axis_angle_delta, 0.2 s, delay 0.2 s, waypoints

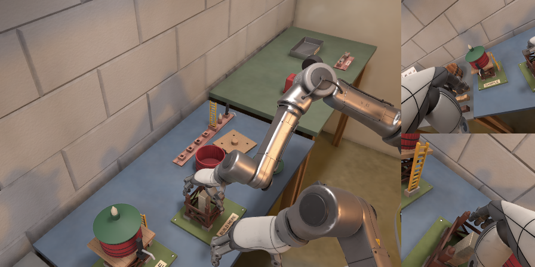R 726 -2 93, 0 1 -100, 93 -37 -1, 104, tips 8 -15 131, 25 117 132, 6 117 133, -11 118 129. L 556 302 330, 0 0 -100, -100 0 0, 104, tips 9 10 133, 25 -112 135, 6 -113 135, -11 -113 131. Base. Camera 558 683 969, 19 -74 -64, -97 -24 -1

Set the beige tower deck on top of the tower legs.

right position: 0.2 -1.0 6.0; rotation: -0.53 -0.36 0.77 1.0; gripper: 10.1; thumb: 0.1 1.0 0.3; index: 0.0 -0.8 0.3; middle: 0.0 -0.8 0.2; ring: 0.0 -0.8 0.2
left position: 0.0 0.0 0.0; rotation: 0.67 -0.74 0.00 0.1
base: 0.0 0.0 0.0
